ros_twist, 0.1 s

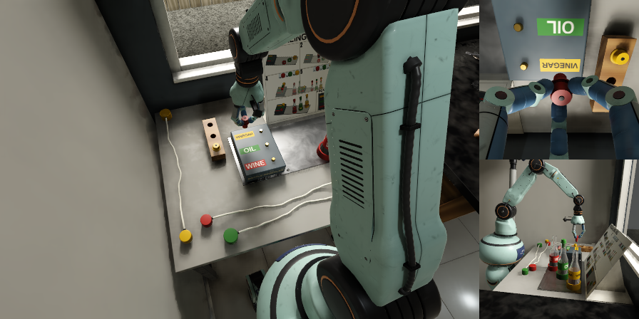R 494 33 146, 0 0 -100, 50 87 0, 19, tips 0 -15 146, 17 10 147, -15 8 146. Base. Head -17 59. Camera 34 191 698, 49 -15 -86, -29 -96 0

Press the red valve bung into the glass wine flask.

twist: {linear: {x: -0.087, y: -0.198, z: 0.095}, angular: {x: 0.00, y: 0.00, z: 0.00}}
gripper: {position: 0.004}
thumb: {thumb_x: 0.000, thumb_y: 0.000, thumb_z: 0.000}
index: {index_x: 0.000, index_y: 0.000, index_z: 0.000}
middle: {middle_x: 0.000, middle_y: 0.000, middle_z: 0.000}
cmd_vel: {linear: {x: 0.000, y: 0.000}, angular: {z: 0.00}}
head: {pan: 0.00, tilt: 0.00}
